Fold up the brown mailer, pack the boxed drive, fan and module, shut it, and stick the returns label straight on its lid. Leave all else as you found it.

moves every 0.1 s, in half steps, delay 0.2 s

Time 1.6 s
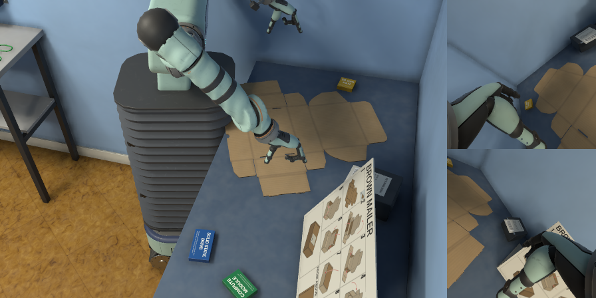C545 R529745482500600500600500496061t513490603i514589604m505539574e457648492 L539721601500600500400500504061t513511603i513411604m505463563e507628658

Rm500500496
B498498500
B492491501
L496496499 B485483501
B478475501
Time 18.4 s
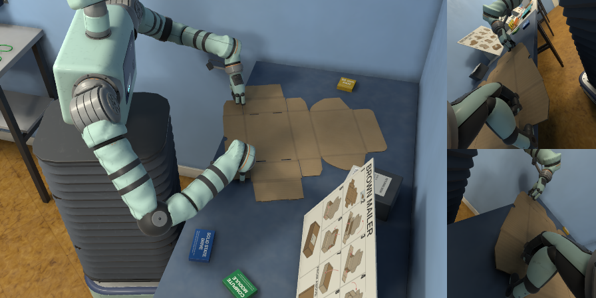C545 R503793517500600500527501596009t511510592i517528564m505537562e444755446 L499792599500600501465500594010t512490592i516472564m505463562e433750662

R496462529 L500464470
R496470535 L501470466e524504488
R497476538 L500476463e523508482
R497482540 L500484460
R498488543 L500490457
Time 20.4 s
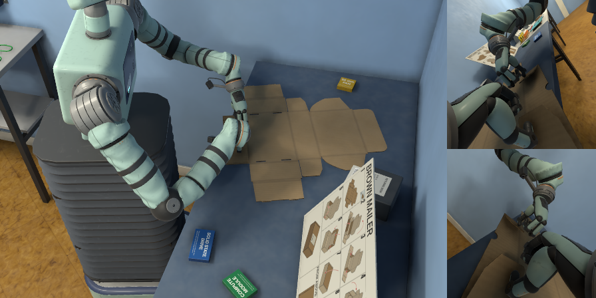C545 R502790547504599515527484595007t513513591i517528564m505537562e449763464 L501790569506599485466516593007t513487590i516472564m505463562e440761646

R502434441480500507500e537450460 L497434558520500507500
R507448428488500506500e516460452 L502448571512500504500
R528466429493504502500 L523466572506496502500
R554484438497510500500 L549484564502490501500e506478515
R575498454500512500500 L572498551502488501500e518492493
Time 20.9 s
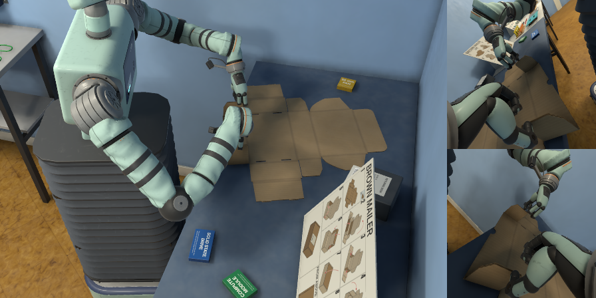C545 R503778536501600502527498596007t513513591i517528564m505537562e456753455 L501778579501600498465502594007t513487590i516472564m505463562e446748657

R585508466500514500500 L583506540500486500500
R589510472500516500500 L586508535500484500500
R589510472498516499500 L586508532501484498500
R587508470500516497500 L585508534501484498500
R585510474500516497500 L583512532501486498500
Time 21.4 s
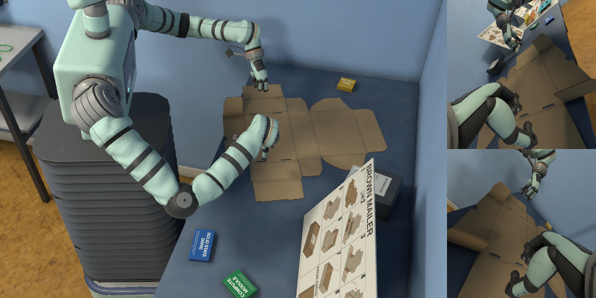C545 R521777522499600500537500593007t513513591i517528564m505537562e462747454 L518776595499600499456500590007t513487590i516472564m505463562e452745656

R583524480500512497500 L582524527502488497500
R581540486500508497500 L580538520502492497500
R574552491 L574552515501496498500
R562556494 L563556510
R534536498 L535534504
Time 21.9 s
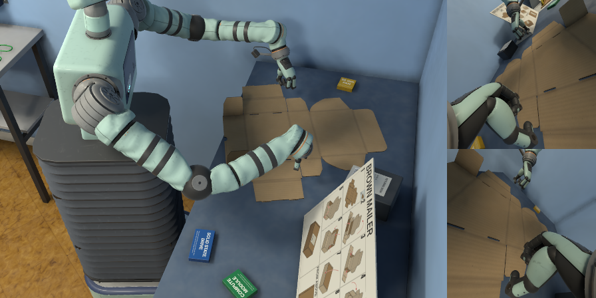C545 R546782516499600501549500587007t513513591i517528564m505537562e472742466 L542782603499600500445500583007t513487590i516472564m505463562e464742646

L508508499
hold
hold
L497498498
hold
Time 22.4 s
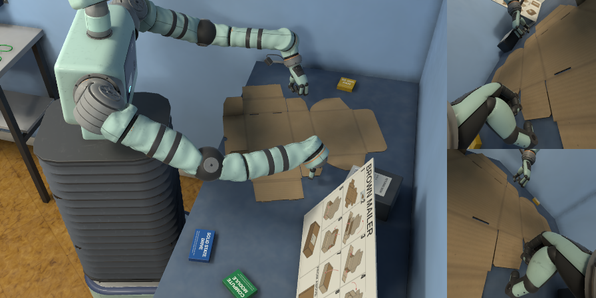C545 R557792515500600500550500587007t513513591i517528564m505537562e477738476 L554792605499600500444500583007t513487590i516472564m505463562e471741637

hold
L497498498
L497498498
hold
hold
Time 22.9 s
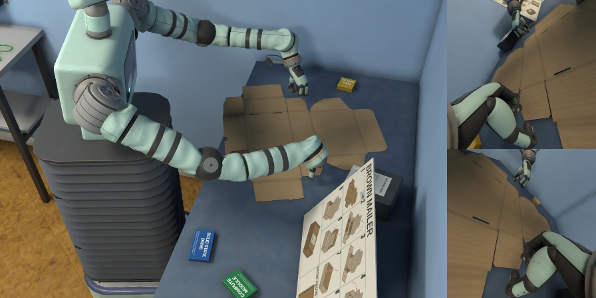C545 R557792515500600500550500587007t513513591i517528564m505537562e477738476 L553792605500600500444500583007t513487590i516472564m505463562e471742637

R499508502 L497508498
R499520502 L496520495
R497520500 L496520495
R496514502 L496514495
R495506506 L496506492
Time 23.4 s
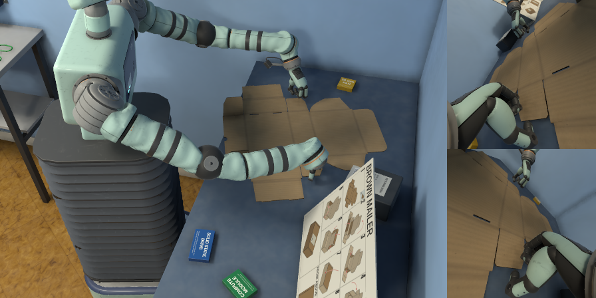C545 R557794515500600500550500587007t513513591i517528564m505537562e477738477 L553795604500600500444500583007t513487590i516472564m505463562e471742636

R494498511 L496500489
R493498512 L497500488
R493500512 L497500488
R483500512 L485500494
R469500514 L472502501
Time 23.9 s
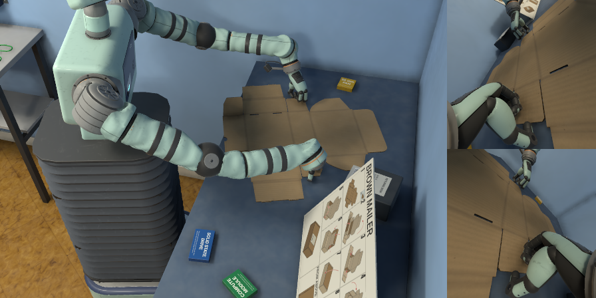C545 R557796517500600500550500587007t513513591i517528564m505537562e478739479 L553797603500600500444500583007t512487590i516472564m505463562e471743634

R464500515 L465500506
R464496515 L465498506
R475482514 L477482500
R489464512502500501500 L490466493
R495456514 L496458485
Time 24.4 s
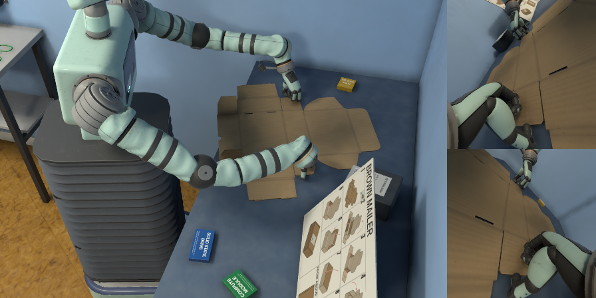C545 R551796519500600499550500587008t509512591i517528564m505537562e472744473 L548796604500600501444499583008t510488590i516472564m505463562e465746640

R496456519 L497456480
R496458525 L498458473
R496462529 L498462469
R496470535 L499468464
R497476538 L499476462
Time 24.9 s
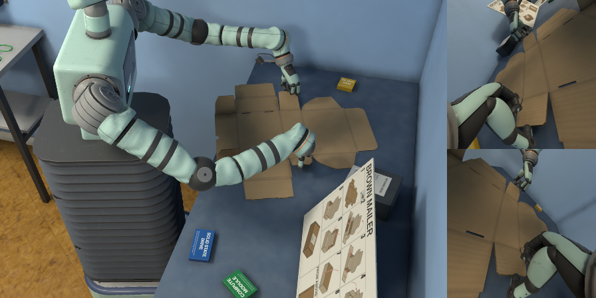C545 R549786523500600500549500587009t510511591i517528564m505537562e473743471 L546787601500600501444499583010t509489591i516472564m505463562e465744643

R496482542 L500482457
R496488545 L501490456
R496496545 L501498456
R498504543 L501504456497500498500
R499512542509502494500 L502514457490500493500
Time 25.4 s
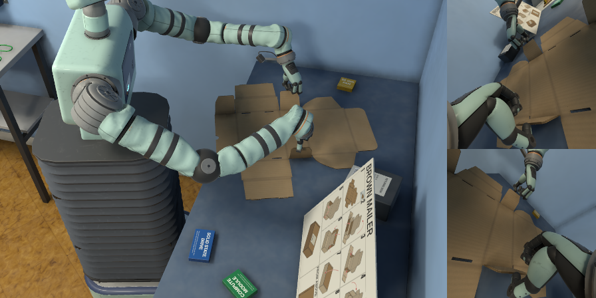C545 R548779533500600500549500587007t510513590i517528564m505537562e476740476 L546779591500600501444499583007t511487590i516472564m505463562e469741640

R500520540517500490500 L503522460484498491500
R499532534518500489500 L500534463481498488500
R498540533520502487500 L502534464481500486500
R496534532513500492500 L498534466
R494532528 L496534469498500499500
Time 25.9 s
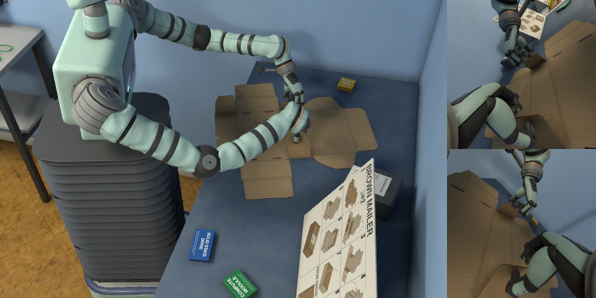C545 R549783544505600509549490586006t513514590i517528564m505537562e475743482 L547783580506599491444511582007t513487590i516472564m505463562e468747635

R495520516500500500500 L496520482
hold
R497498500
hold
hold
